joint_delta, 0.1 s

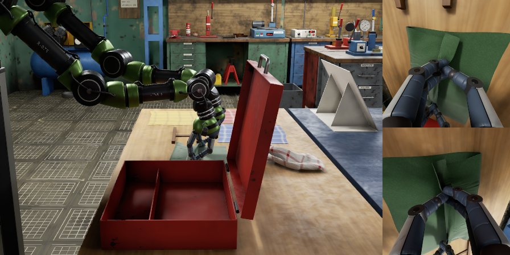R joints -13 36 58 -5 -72 -166, 660 -89 35, -31 0 -95, -95 0 31, 0, tips 0 -4 145, 12 3 146, -12 4 147. L joints -14 43 45 -6 -67 -165, 686 69 39, -32 0 -95, 95 0 -32, 0, tips 0 -2 142, 12 -5 146, -12 2 144. Torso joints 681. Base. Camera 671 -1552 545, -2 96 -27, 100 2 0

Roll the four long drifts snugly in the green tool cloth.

R500504475499523502500t500532477i500473484m500473483 L500514451498537504500t500475481i500526484m500519488 B500500500
